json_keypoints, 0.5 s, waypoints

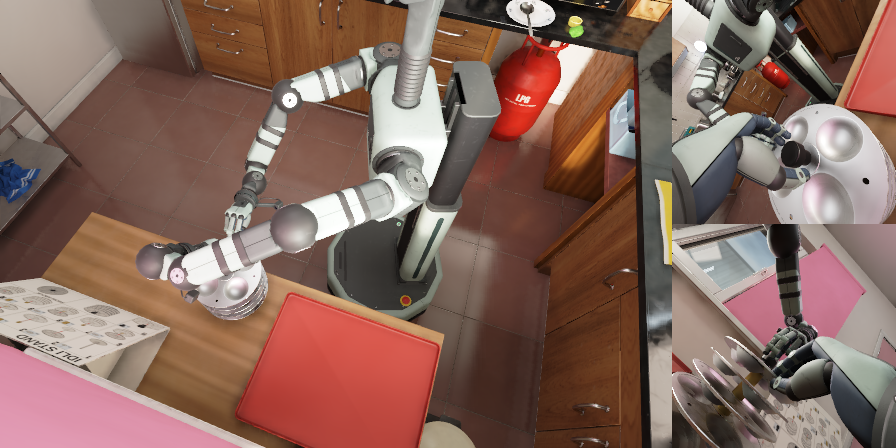R 480 263 141, 16 90 -41, 8 40 91, 0, tips 10 33 104, 17 44 105, 4 46 105, -8 36 47. L 497 347 176, 0 0 -100, 67 74 0, 45, tips 13 -10 104, 20 -68 106, 5 -68 105, -9 -34 54. Base. Camera 224 724 1049, 0 -49 -87, -100 0 0
{"right": {"points": [460.4, 155.0, 190.3, 479.1, 258.7, 132.1, 480.8, 266.7, 150.4], "thumb": [10.0, 33.1, 103.9], "index": [16.8, 44.2, 104.8], "middle": [3.6, 45.6, 104.8], "ring": [-8.2, 35.7, 46.6]}, "left": {"points": [497.3, 347.0, 296.1, 518.5, 371.1, 175.9, 474.9, 322.5, 176.2], "thumb": [13.3, -10.4, 104.5], "index": [19.9, -68.1, 105.6], "middle": [5.5, -68.3, 105.2], "ring": [-8.6, -33.6, 53.8]}, "base": [0.0, 0.0, 0.000]}

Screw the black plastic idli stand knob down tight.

{"right": {"points": [460.4, 155.7, 188.9, 478.9, 259.0, 129.9, 480.6, 267.2, 148.0], "thumb": [12.5, 58.2, 91.3], "index": [16.5, 31.8, 99.2], "middle": [4.3, 32.4, 97.3], "ring": [-8.2, 35.3, 46.9]}, "left": {"points": [499.3, 345.2, 296.1, 519.8, 368.5, 175.9, 477.6, 321.1, 176.2], "thumb": [13.0, -12.2, 104.5], "index": [20.0, -66.6, 105.6], "middle": [5.0, -67.4, 105.2], "ring": [-8.6, -33.6, 55.2]}}
